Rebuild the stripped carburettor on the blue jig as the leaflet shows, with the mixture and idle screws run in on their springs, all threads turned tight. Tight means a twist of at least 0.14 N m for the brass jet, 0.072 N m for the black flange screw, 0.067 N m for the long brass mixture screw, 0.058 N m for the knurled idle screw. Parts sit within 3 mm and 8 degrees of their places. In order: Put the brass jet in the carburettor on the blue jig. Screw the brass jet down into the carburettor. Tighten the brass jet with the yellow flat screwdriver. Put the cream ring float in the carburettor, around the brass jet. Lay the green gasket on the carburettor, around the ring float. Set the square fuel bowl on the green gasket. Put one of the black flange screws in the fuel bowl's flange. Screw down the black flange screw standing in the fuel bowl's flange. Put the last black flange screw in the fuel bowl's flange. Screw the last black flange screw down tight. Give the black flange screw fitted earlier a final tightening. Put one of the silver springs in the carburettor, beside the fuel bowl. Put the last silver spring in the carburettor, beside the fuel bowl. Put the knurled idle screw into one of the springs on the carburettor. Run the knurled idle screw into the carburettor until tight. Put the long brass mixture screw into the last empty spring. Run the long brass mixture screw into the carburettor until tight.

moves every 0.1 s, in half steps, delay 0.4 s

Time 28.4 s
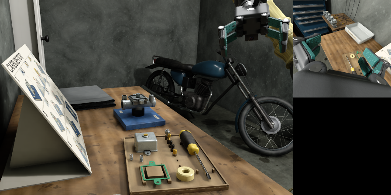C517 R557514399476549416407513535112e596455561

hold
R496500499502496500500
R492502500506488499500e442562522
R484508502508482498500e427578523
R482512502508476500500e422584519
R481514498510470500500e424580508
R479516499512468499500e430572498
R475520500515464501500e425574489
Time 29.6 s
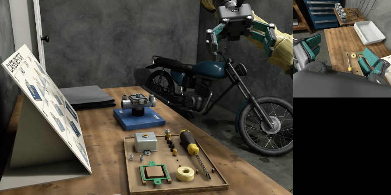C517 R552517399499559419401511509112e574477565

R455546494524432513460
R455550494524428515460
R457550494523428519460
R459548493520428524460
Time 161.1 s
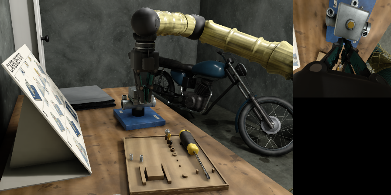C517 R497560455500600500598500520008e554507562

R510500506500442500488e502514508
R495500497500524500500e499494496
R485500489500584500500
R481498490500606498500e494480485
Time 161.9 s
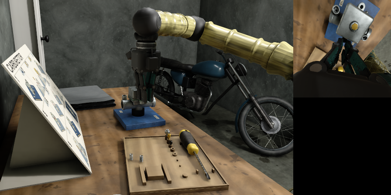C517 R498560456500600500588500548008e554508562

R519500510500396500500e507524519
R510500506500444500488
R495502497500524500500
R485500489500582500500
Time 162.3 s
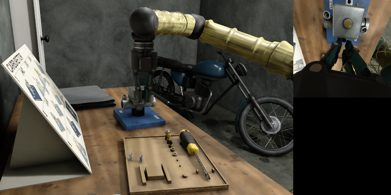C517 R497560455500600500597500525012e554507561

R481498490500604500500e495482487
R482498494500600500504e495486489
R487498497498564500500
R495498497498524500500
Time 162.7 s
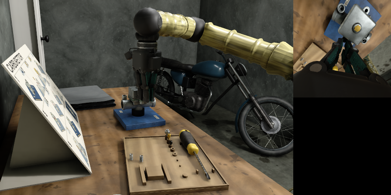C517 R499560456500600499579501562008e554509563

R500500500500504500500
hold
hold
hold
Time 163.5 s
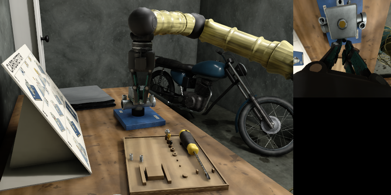C517 R495560455500600500600500492012e553506561

R510500506500442500488
R495500497500526500500
R487500489500584498500
R482500492500604498500e494482485
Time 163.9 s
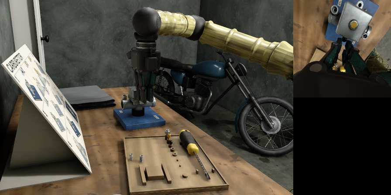C517 R498560456500600500586500552012e554508562

R482500494500594500504e495488489
R498500499500520500500
R513498501500438502500
R520498506500400502500e506520515
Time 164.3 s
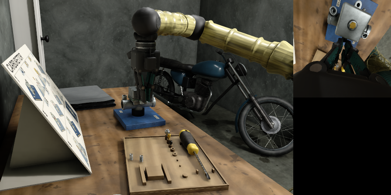C517 R497560455500600500595500530008e554507562

R518500508500396500500e506522517
R510502506500442500488e502514508
R495500497500524500500e497496495
R485500489500584498500
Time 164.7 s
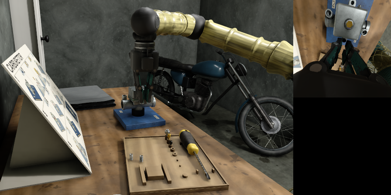C517 R497560455500600500597500525012e554507561

R481498490500606498500
R480498494498602500504e497484488
R489498496500564502500
hold
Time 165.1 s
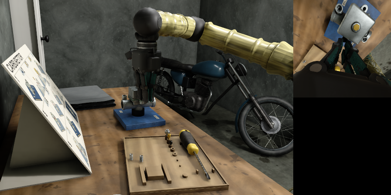C517 R498560456500600500587500549008e554509563

R500500498500504500500
hold
hold
hold
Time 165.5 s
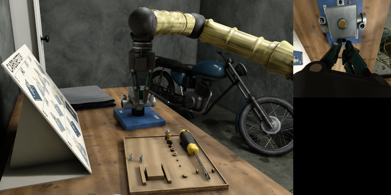C517 R495560455500600500600500492012e553506561

hold
R500478500
R501458498500498500500
R509460479500496500500
R521476458500492500500
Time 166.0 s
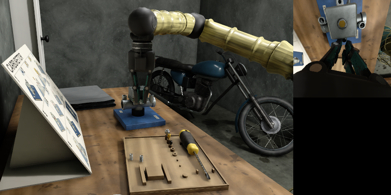C517 R495560455500600500600500492012e553505560

R531502433500486500500e475494465
R541524412500484500505e464500451
R544540401500482500500e457504440
R546542401500480500500e458502436
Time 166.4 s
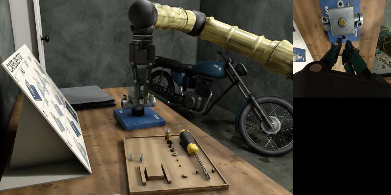C517 R496554453500600500600500493012e553502559

R547544404500480500500e459504434
R545544405498482500500e459510432
R539542415498484500500
R535538430500486500500
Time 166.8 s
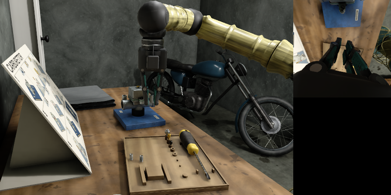C517 R503557438500600500600500503016e546501549

R525532449500490500500
R516526465498494500500
R506516484
hold
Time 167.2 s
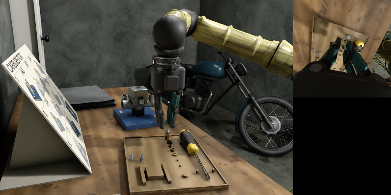C517 R513567416500600500598500518017e538503534

R500500500
hold
R500502500
R500510500
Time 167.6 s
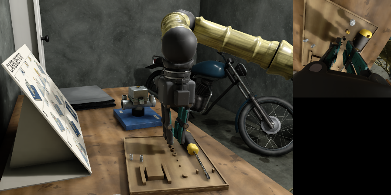C517 R517573408499600500597501524017e534504527

R502520500500498498500
R502520500
R500516500e496514499
Re498508499
hold
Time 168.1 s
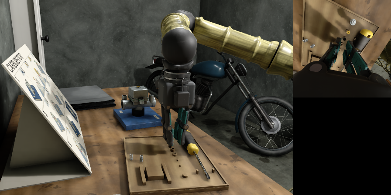C517 R517574408499600500597501523017e534504527

R500500500500500500483
hold
hold
hold
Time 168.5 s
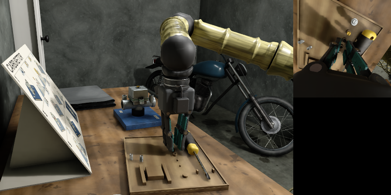C517 R517577408500600500597500524017e533507527

hold
hold
R500476500500498500500
R499452504500492500500
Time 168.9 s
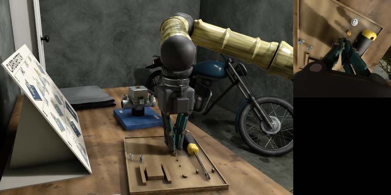C517 R517577408500600500597500524008e534506527

R493436522502470501500e513484520
R485436539502446500500e517494535
R476442553500428500500e519504547
R474446562500416500500e521510553
R473452566502410500500e520514551
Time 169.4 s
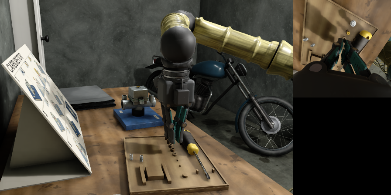C517 R517571409500600500595500530008e535504528

R472458564502410501500e519516547
R474464562502410501500e518516543
R474466564502410501500e520516542
R472470564502410500500e520518540
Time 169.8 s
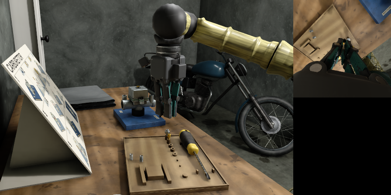C517 R512558421500600499565500576008e539504537

R472474562502410500500e519516539
R472474562502412500500e519516539
R474476562502412501500e519520537
R474478562500410502500e518520533
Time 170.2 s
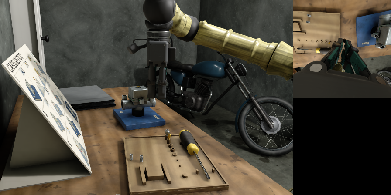C517 R506550435500600500503500600008e543508547

R474482564502410500500e518518531
R474486562502410500500e517518529
R472488562502410501500e517518527
R472490562502412501500e519516528
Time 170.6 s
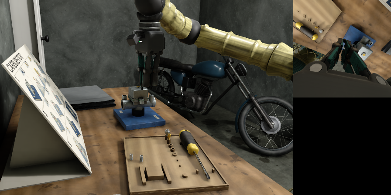C517 R500545449500600500440500580008e547512556

R474494564502412501500e519518528
R476500561502412500500e519522528
R473508560502414500500e519522526
R476518553500420502500e523506525
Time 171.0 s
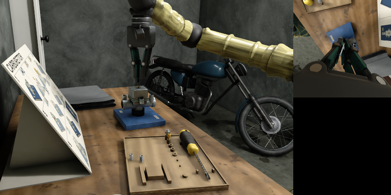C517 R493542463500600500403500525008e551516562

R481526548500430502500e531480527
R486534536502448501500e531476526
R491542521500468500500
R496546507500484500500
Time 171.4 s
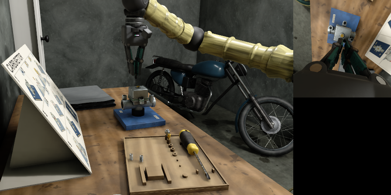C517 R488542475500600500405500469008e555521568

R499542502
R500526500
hold
hold
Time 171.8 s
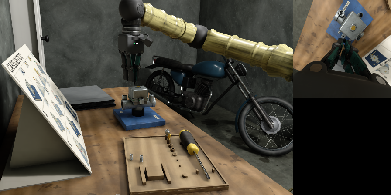C517 R485551483500600500426500433008e561519573

hold
R501500498500494500500
R501500496500490500500
R499504496500492500500
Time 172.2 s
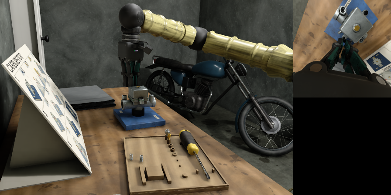C517 R485556483499600500426500432008e561521574

R500510498
R501512498
R501512498
R500512500
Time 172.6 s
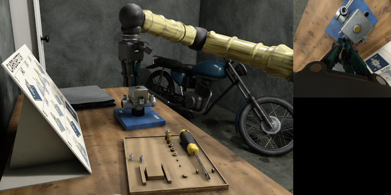C517 R485556483499600500429500429008e561521574

R500510500
R500508500
hold
hold
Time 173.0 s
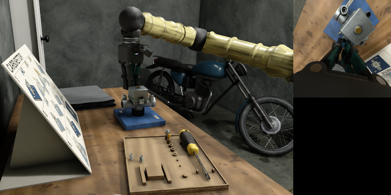C517 R485559483499600500430500429008e561522574

R507508502502542500500
R514508507501584498500e511498510
R518508506500600498500e511500510
R519506502500600500500e511500510
R516500500500582500500
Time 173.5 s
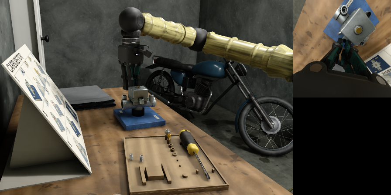C517 R485559483500600499427499431008e561522575

R510494498500544498500
R503490497
R501490498
hold
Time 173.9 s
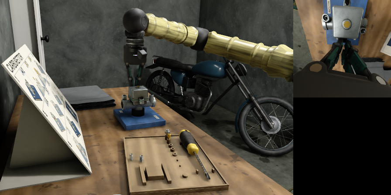C517 R488560485499600500400499496008e563521577

hold
R501494498
R501498498498500500510
R501500498498500500504
hold
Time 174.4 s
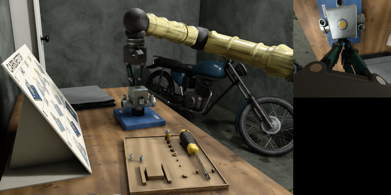C517 R489560485500600500400500508008e564521577

hold
R500500500500492500500
R492498500502458501500
R483498498502422501500
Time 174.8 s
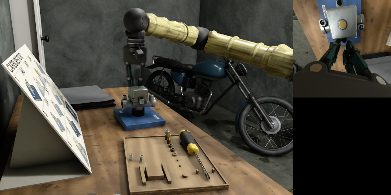C517 R489559484500600500400500508012e564521577

R480502494500404500500e485508487
R482506492500398500500e485514489
R486506493502416500500e487512491
R495502495502458500500
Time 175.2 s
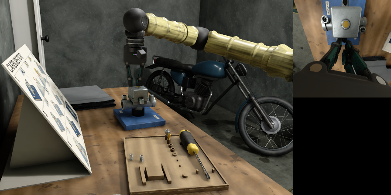C517 R488559484500600500401500486012e564521577

hold
hold
hold
R507500502498544500488
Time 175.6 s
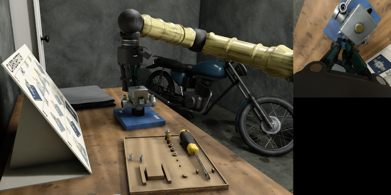C517 R484560483500600500429500429012e561523574

R516500508498586500500
R520500507500600500500e516496515
R519500504500598500500e513496511
R513500501500566500510e508496506
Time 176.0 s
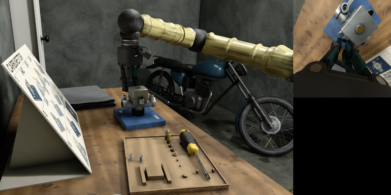C517 R484560483500600500430500428012e561523574

R500500500500492500500e500502500
R487500497500428500500e490506492
R482500492502402500500e485508487
R483498490502400500478e485506487
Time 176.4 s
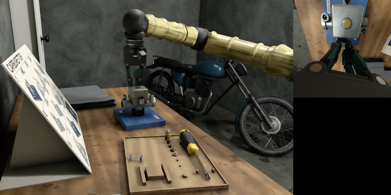C517 R488560485500600500401500489012e564522577

R492498494500450500500
R505498503500532500500
R516500506500586500500
R520500506500600500500e515494513
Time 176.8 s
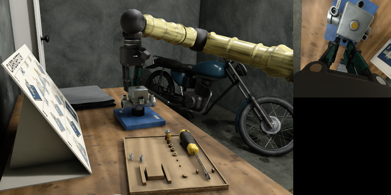C517 R486561484500600500415500448022e562522576

R519500502500592500504e511500510
R506500499500524500500
R491498498500448500500
R483498496500408500500
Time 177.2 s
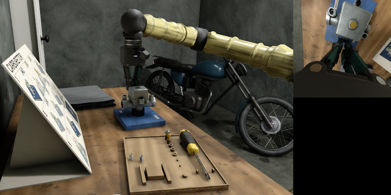C517 R487560485500600500404500472008e563522576

R482500492502398500500e485508487
R487500491502424500488
R500500498500500500500
R514498505500570500500
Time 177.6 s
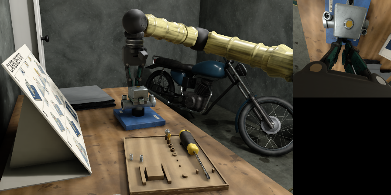C517 R487560485499600500404499472012e563522577

R518498506500598500500e513496511
R521498503500600500500e513496511
R513498501500556500510
R498498499500478500504
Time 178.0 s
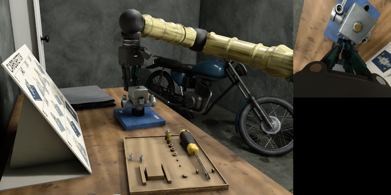C517 R485560484500600500415500448008e562522575

R485498495500420500500
R482498492500400500500e485508487
R483500490500402500488e485514489
R495502495500466500500
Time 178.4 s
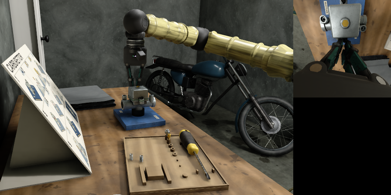C517 R488560485499600501400499495013e564521577

R507500504500548500500
R516500508500592500500
R520500506500600500500e513496511
R517500502500582500510
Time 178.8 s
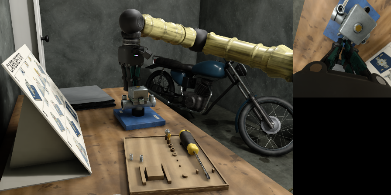C517 R485560483500600499424500435008e561523575

R502500500500510500504
R489500498502438500500
R482500494502404500500e485508487
R481500490500398500500e482514486
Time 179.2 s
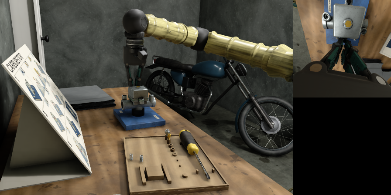C517 R488560485499600500401499485008e564522577

R490500492500436500488e490508492
R504498501500518500500e502498501
R514498507500578500500
R520498506500598500500
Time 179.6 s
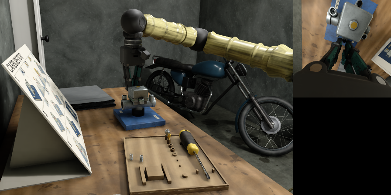C517 R486560484500600500413500451012e563522576

R519498504500598500504
R508498500500540498500e503502503
R493498498500460498500
R484498494500412500500
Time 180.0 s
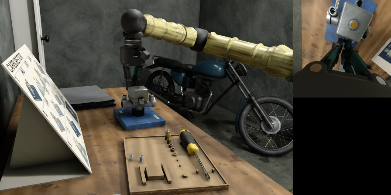C517 R486560484500600500409499460008e563522576

R484500492502400500500
R486500491502412500488e485508487
R497500497500484500500e495508497
R512500505500560500500
